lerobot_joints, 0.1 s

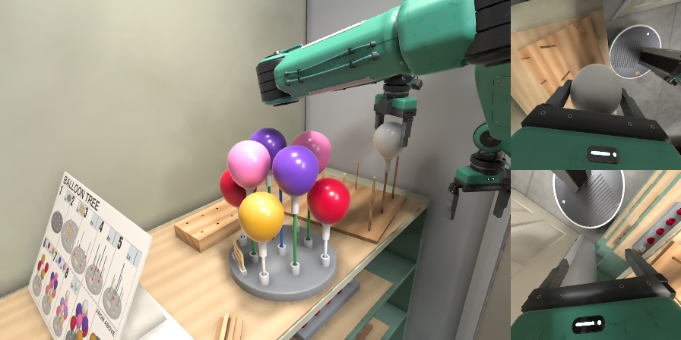R joints -36 -5 -28 137 -21 -105 45, 202 -100 122, 0 0 -100, 50 87 0, 110. L joints 74 12 -90 107 -106 92 -4, 439 -55 271, -1 1 -100, -99 15 1, 86. Torso joints 883. Base. Camera -136 722 569, 80 -45 -39, -51 -86 -5
{"right_j1.pos": -35.7, "right_j2.pos": -5.4, "right_j3.pos": -28.5, "right_j4.pos": 136.9, "right_j5.pos": -21.1, "right_j6.pos": -105.1, "right_j7.pos": 45.4, "right_grip.pos": 100, "left_j1.pos": 73.9, "left_j2.pos": 12.0, "left_j3.pos": -89.5, "left_j4.pos": 107.2, "left_j5.pos": -105.6, "left_j6.pos": 92.3, "left_j7.pos": -3.9, "left_grip.pos": 78, "t1.pos": 883.5, "forward.pos": 0.0, "left.pos": 0.0, "turn_left.pos": 0.0}

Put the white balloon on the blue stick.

{"right_j1.pos": -35.7, "right_j2.pos": -5.4, "right_j3.pos": -28.5, "right_j4.pos": 136.9, "right_j5.pos": -21.1, "right_j6.pos": -105.1, "right_j7.pos": 45.4, "right_grip.pos": 100, "left_j1.pos": 74.3, "left_j2.pos": 12.0, "left_j3.pos": -89.2, "left_j4.pos": 107.5, "left_j5.pos": -105.1, "left_j6.pos": 92.7, "left_j7.pos": -3.7, "left_grip.pos": 76, "t1.pos": 883.5, "forward.pos": 0.0, "left.pos": 0.0, "turn_left.pos": 0.0}
